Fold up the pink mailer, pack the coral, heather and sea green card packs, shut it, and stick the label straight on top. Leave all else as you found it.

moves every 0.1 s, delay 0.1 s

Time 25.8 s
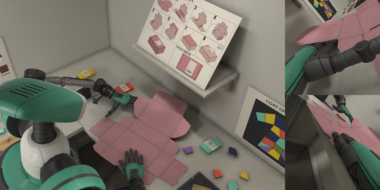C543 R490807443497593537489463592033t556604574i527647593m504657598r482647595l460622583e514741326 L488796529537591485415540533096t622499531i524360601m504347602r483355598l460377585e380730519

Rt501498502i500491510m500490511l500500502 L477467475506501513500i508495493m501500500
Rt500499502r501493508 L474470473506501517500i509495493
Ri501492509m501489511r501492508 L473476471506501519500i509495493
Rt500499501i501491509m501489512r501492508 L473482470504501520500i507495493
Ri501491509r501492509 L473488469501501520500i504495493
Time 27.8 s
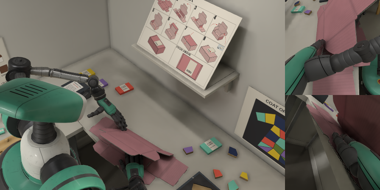C543 R490806443496593538488462592030t555604574i527644596m504654601r482645597l460622585e514741326 L458782496475593474408485536096t622499531i526357597m505349604r483355598l460377585e368714518

Li499511510m504498497
Li500510510m501497497
Li502510510m496500501
Rm501485514 Li504510510m493502504
Li505511511m496501502
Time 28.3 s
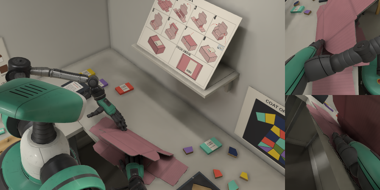C543 R490806443496593538489462592031t555604574i527644597m504654601r482645598l460622585e514741326 L458782496475593473408485536096t622499531i526356596m506346601r483355598l460377585e367714518

Li505512511
Rm501484514 Li505511511m501499498
Ri500489511r501492508 L498503501502502502500i504511511m502494492
L500501504503503501500i502511510m502494492
Rr501492507 L505496513506503497500i500510509m501494492
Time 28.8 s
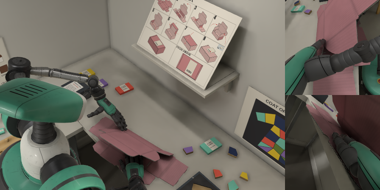C543 R490806443496592538488462592030t555604574i527643597m504653601r482645598l460622585e514741326 L458782497475593474408485536096t622499531i529357597m505345600r483355598l460377585e367714518

Rm501484515r501493506 L510492524510503493500i498508508m500499498
Ri500489510 L512491535513503489500i496504504m499501502
Rr502493507 L513493542513502487500i494495496m499505505
R500512496i501489510 L505499547512500488500i494490489m499504505
R500508496 L495503548510497489500i498491489
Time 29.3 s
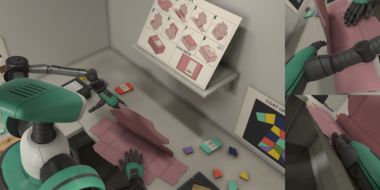C543 R490806443496593538489462592030t555604574i527643597m504654602r482644598l460622585e514741326 L463779512490599491407494537096t622499531i524360601m504346600r483355598l460377585e366712517

R500495496 L480505542507495493500i503497496
R500480496m501485514r501494506 L469505534505494496500i504501502
R500465497 L470504522503495498500i503502503
R500456498i499499500r499503498 L479503512501496499500i501502502
R499466500i499508493m500505496r499506495 L490501505i501500500
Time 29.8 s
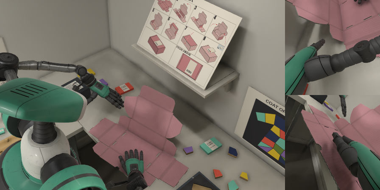C543 R490794442496595532489468594017t555604574i527633606m505638616r483639604l460622585e517733325 L452781529501600500404501529096t622499531i526357598m504347602r483355598l460377585e357703512

R500485500i499510491m499511491r499506494 L496501502i501497496
Rm499511490
Ri500503497m499507493
Rm500505494
hold
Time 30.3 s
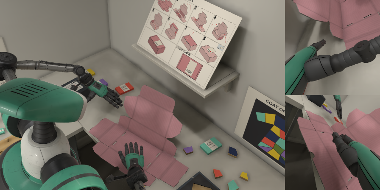C543 R491790442496595531489469594029t555604574i526643597m504652604r483645598l460622585e518731325 L451781530500600500404500528096t622499531i527356597m504347602r483355598l460377585e356703512

hold
hold
hold
L500500499 B499498502
B496493512
B491485529
